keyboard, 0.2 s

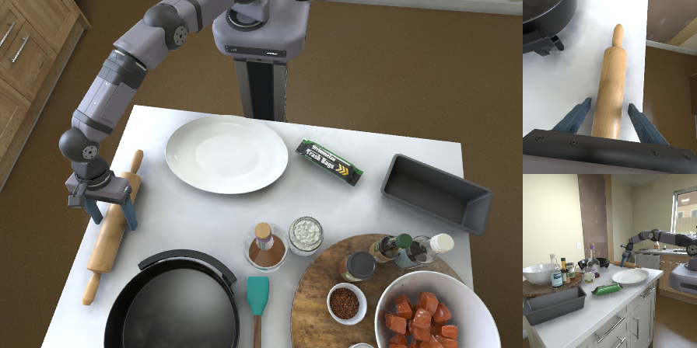R -428 786 195, -13 93 -35, -98 -7 17, 86. Camera 807, -4 92 38, 100 5 0

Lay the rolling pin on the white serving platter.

-
